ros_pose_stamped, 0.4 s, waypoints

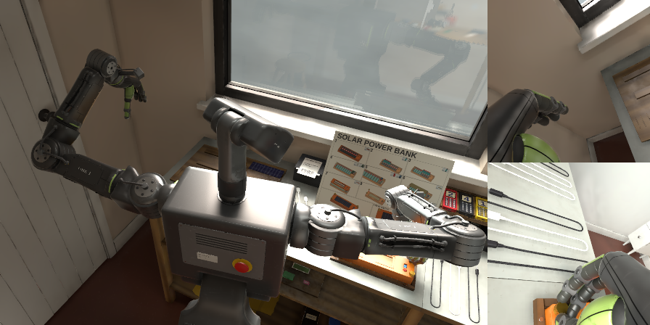R 287 -541 51, -2 -2 -100, -67 -74 3, 4, tips 15 39 123, 23 64 125, 6 52 125, -10 43 56, -22 41 51. L 401 446 395, 0 0 -100, -100 0 0, 96, tips 15 12 123, 21 -106 124, 4 -106 125, -13 -107 122, -28 -104 102. Base. Camera -556 -154 1006, 77 17 -62, 24 -97 3
right_pose: {position: {x: 0.2874, y: -0.5410, z: 0.0509}, orientation: {x: 0.932, y: -0.361, z: -0.003, w: 0.014}}
right_gripper: {position: 0.0037}
right_thumb: {thumb_x: 0.0146, thumb_y: 0.0391, thumb_z: 0.1234}
right_index: {index_x: 0.0230, index_y: 0.0637, index_z: 0.1254}
right_middle: {middle_x: 0.0056, middle_y: 0.0518, middle_z: 0.1248}
right_ring: {ring_x: -0.0099, ring_y: 0.0427, ring_z: 0.0561}
right_little: {little_x: -0.0219, little_y: 0.0413, little_z: 0.0512}
left_pose: {position: {x: 0.4007, y: 0.4456, z: 0.3948}, orientation: {x: 0.707, y: -0.707, z: 0.000, w: 0.000}}
left_gripper: {position: 0.0960}
left_thumb: {thumb_x: 0.0151, thumb_y: 0.0120, thumb_z: 0.1231}
left_index: {index_x: 0.0211, index_y: -0.1056, index_z: 0.1242}
left_middle: {middle_x: 0.0040, middle_y: -0.1062, middle_z: 0.1253}
left_ring: {ring_x: -0.0125, ring_y: -0.1069, ring_z: 0.1215}
left_little: {little_x: -0.0281, little_y: -0.1044, little_z: 0.1022}
base: {forward: 0.0000, left: 0.0000, turn_left: 0.000}

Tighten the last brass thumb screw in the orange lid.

right_pose: {position: {x: 0.2882, y: -0.5426, z: 0.0515}, orientation: {x: 0.925, y: -0.380, z: 0.000, w: 0.017}}
right_gripper: {position: 0.0000}
right_thumb: {thumb_x: 0.0186, thumb_y: 0.0455, thumb_z: 0.1213}
right_index: {index_x: 0.0221, index_y: 0.0566, index_z: 0.1233}
right_middle: {middle_x: 0.0058, middle_y: 0.0505, middle_z: 0.1246}
right_ring: {ring_x: -0.0100, ring_y: 0.0419, ring_z: 0.0562}
right_little: {little_x: -0.0215, little_y: 0.0413, little_z: 0.0514}
left_pose: {position: {x: 0.4007, y: 0.4453, z: 0.3949}, orientation: {x: 0.707, y: -0.707, z: 0.000, w: 0.000}}
base: {forward: 0.0002, left: -0.0002, turn_left: 0.000}
